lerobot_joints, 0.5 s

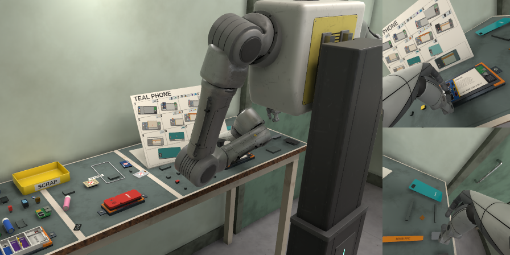R joints 2 77 -52 120 4 -58 103, 446 -468 98, 0 0 -100, 88 -48 0, 9, tips 17 32 122, 18 69 124, 7 47 80, -11 44 71. L joints 16 8 -80 101 -22 -89 89, 380 -102 40, 2 -9 -100, -100 -5 -2, 3, tips 17 -36 122, 19 -64 124, 7 -47 75, -11 -44 67. Torso joints 900. Base. Camera -518 901 697, 69 -62 -37, -66 -75 2
{"right_j1.pos": 2.4, "right_j2.pos": 77.0, "right_j3.pos": -52.2, "right_j4.pos": 120.1, "right_j5.pos": 3.7, "right_j6.pos": -58.3, "right_j7.pos": 102.6, "right_grip.pos": 9, "right_thumb_x.pos": 16.6, "right_thumb_y.pos": 32.2, "right_thumb_z.pos": 122.3, "right_index_x.pos": 18.3, "right_index_y.pos": 68.6, "right_index_z.pos": 123.8, "right_middle_x.pos": 6.9, "right_middle_y.pos": 46.7, "right_middle_z.pos": 80.1, "right_ring_x.pos": -10.8, "right_ring_y.pos": 43.5, "right_ring_z.pos": 71.3, "left_j1.pos": 15.9, "left_j2.pos": 7.6, "left_j3.pos": -80.1, "left_j4.pos": 101.1, "left_j5.pos": -21.5, "left_j6.pos": -89.2, "left_j7.pos": 89.3, "left_grip.pos": 3, "left_thumb_x.pos": 17.3, "left_thumb_y.pos": -36.4, "left_thumb_z.pos": 122.3, "left_index_x.pos": 18.6, "left_index_y.pos": -64.1, "left_index_z.pos": 124.1, "left_middle_x.pos": 6.8, "left_middle_y.pos": -47.0, "left_middle_z.pos": 74.7, "left_ring_x.pos": -10.8, "left_ring_y.pos": -44.2, "left_ring_z.pos": 66.8, "t1.pos": 899.6, "forward.pos": 0.0, "left.pos": 0.0, "turn_left.pos": 0.0}

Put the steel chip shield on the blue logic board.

{"right_j1.pos": 2.4, "right_j2.pos": 77.1, "right_j3.pos": -52.2, "right_j4.pos": 120.1, "right_j5.pos": 3.7, "right_j6.pos": -58.3, "right_j7.pos": 102.6, "right_grip.pos": 9, "right_thumb_x.pos": 16.6, "right_thumb_y.pos": 31.6, "right_thumb_z.pos": 122.7, "right_index_x.pos": 18.2, "right_index_y.pos": 68.8, "right_index_z.pos": 123.9, "right_middle_x.pos": 6.8, "right_middle_y.pos": 46.9, "right_middle_z.pos": 80.4, "right_ring_x.pos": -10.8, "right_ring_y.pos": 43.1, "right_ring_z.pos": 71.3, "left_j1.pos": 15.6, "left_j2.pos": 7.7, "left_j3.pos": -80.1, "left_j4.pos": 100.2, "left_j5.pos": -21.6, "left_j6.pos": -87.9, "left_j7.pos": 89.8, "left_grip.pos": 0, "left_thumb_x.pos": 17.3, "left_thumb_y.pos": -39.0, "left_thumb_z.pos": 121.4, "left_index_x.pos": 19.3, "left_index_y.pos": -61.7, "left_index_z.pos": 123.6, "left_middle_x.pos": 6.8, "left_middle_y.pos": -47.0, "left_middle_z.pos": 74.6, "left_ring_x.pos": -10.8, "left_ring_y.pos": -44.3, "left_ring_z.pos": 66.8, "t1.pos": 899.6, "forward.pos": 0.1, "left.pos": 0.0, "turn_left.pos": 0.0}
